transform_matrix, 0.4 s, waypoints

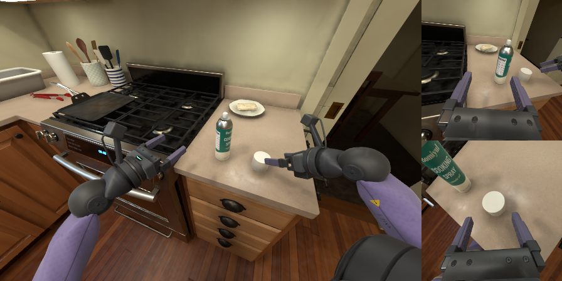R 290 -333 1010, 76 6 -65, -2 -99 -11, 68. L 403 -50 1076, 50 -86 -2, -86 -50 -1, 68. Camera 116 -36 1318, 70 -31 -65, -40 -91 0
right matrix: 0.647 -0.024 0.762 0.290 -0.103 -0.993 0.056 -0.333 0.755 -0.114 -0.645 1.010; gripper: 0.068
left matrix: -0.003 -0.864 0.504 0.403 -0.022 -0.504 -0.863 -0.050 1.000 -0.014 -0.018 1.076; gripper: 0.068

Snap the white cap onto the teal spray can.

right matrix: 0.708 -0.077 0.702 0.316 -0.061 -0.997 -0.048 -0.330 0.703 -0.009 -0.711 0.990
left matrix: 0.015 -0.829 0.559 0.404 -0.013 -0.559 -0.829 -0.126 1.000 0.005 -0.019 1.025
